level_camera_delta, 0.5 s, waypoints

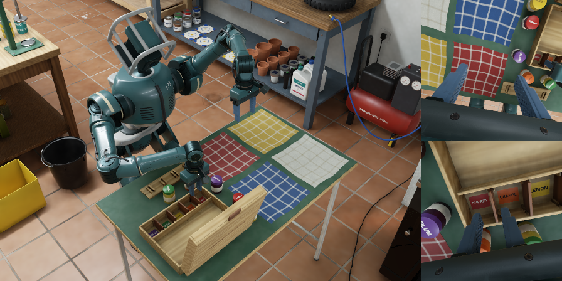R -62 1238 1141, 1 100 2, -73 2 -68, 28. L 127 982 1298, 5 100 -5, -74 0 -67, 70. Base. Camera 1333, 0 65 76, 100 0 0

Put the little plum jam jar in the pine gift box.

R542483545500500500540 L558567540486508490500 B500500500
